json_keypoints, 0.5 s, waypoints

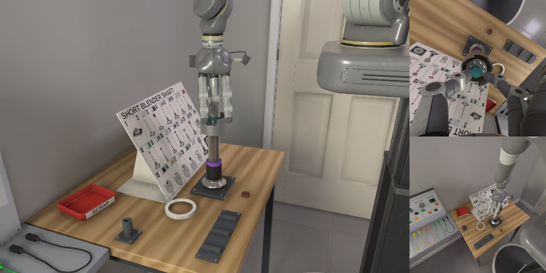R 441 33 1045, 0 0 -100, -39 92 0, 24, tips 0 -25 176, 30 124 157, 0 22 178, -30 123 158. Base. Camera 142 885 1326, 33 -86 -38, -94 -35 -1
{"arm": {"points": [441.3, 32.8, 1164.6, 449.8, 12.5, 1044.6, 432.8, 52.9, 1044.5], "thumb": [0.0, -24.9, 175.7], "index": [30.3, 124.4, 157.1], "middle": [0.0, 22.3, 177.6], "ring": [-30.3, 123.3, 158.3]}, "base": [0.0, 0.0, 0.000]}

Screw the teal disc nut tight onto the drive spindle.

{"arm": {"points": [439.8, 31.5, 1165.3, 461.8, 28.4, 1045.3, 418.0, 34.3, 1045.3], "thumb": [0.0, -24.7, 176.1], "index": [30.3, 125.7, 156.6], "middle": [0.0, 22.6, 177.7], "ring": [-30.3, 124.8, 157.4]}, "base": [-0.2, 0.0, 0.000]}
